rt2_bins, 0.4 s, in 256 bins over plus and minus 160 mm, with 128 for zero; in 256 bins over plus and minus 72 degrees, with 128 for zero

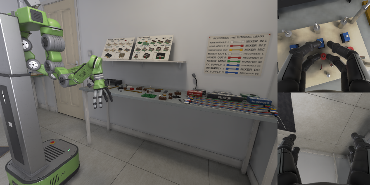R 64 -649 841, -1 -20 -98, 98 21 -5, 126, tips 18 -74 147, 18 74 147, -18 74 147, -18 -74 147. L 647 -79 816, 55 -16 -82, -28 -96 0, 12, tips 18 14 147, 18 -14 147, -18 -15 147, -18 14 146. Base. Camera -546 -1170 1107, 88 41 -24, 42 -91 2

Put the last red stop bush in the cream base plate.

0 128 128 128 128 128 128 0 128 128 128 128 128 128 128 128 128 128 128 128 128 128 128 128 128 128 207 128 132 128 128 124 128 128 122 128 128 135 129 128 128 128
